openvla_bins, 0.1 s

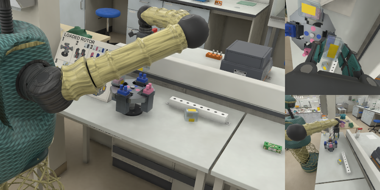R 4 -176 1707, -7 88 47, 52 -37 77, 46. Base. Camera 881, 7 -88 -46

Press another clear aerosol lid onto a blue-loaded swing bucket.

128 131 128 127 127 128 86 128 128 128
